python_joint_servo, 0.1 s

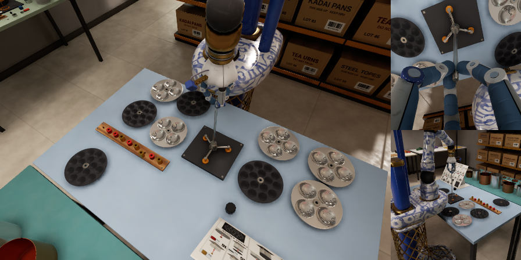R joints -40 10 -16 113 3 58 162, 408 162 1076, -1 -1 -100, -76 -65 1, 4, tips 0 -10 146, 8 5 147, -9 -5 144. Torso joints 585. Base. Camera 783 338 1515, -48 -33 -82, -53 85 -3
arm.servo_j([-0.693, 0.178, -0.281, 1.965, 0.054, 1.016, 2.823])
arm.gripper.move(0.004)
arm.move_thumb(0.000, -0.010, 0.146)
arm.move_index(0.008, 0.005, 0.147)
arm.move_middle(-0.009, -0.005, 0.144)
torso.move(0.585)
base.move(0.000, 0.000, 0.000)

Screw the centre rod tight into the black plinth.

arm.servo_j([-0.662, 0.176, -0.242, 1.965, 0.046, 1.017, 2.514])
arm.gripper.move(0.006)
arm.move_thumb(0.000, -0.012, 0.146)
arm.move_index(0.009, 0.006, 0.147)
arm.move_middle(-0.011, -0.004, 0.143)
